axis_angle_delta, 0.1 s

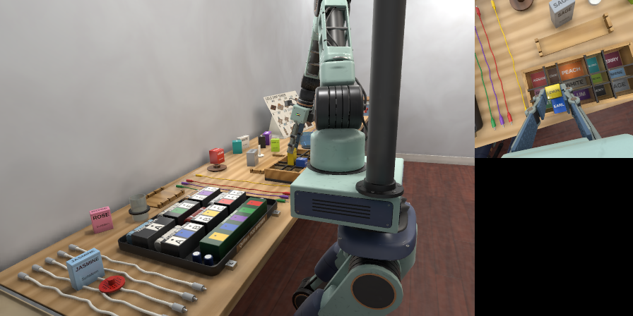R 296 -456 889, 29 -2 -96, -8 -100 -1, 33. Base. Camera -122 798 1235, 46 -84 -28, -88 -46 -7

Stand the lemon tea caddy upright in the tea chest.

position: 0.0 0.0 -2.0; rotation: -0.83 -0.37 -0.43 0.2; gripper: 2.7
base: 0.0 0.0 0.0
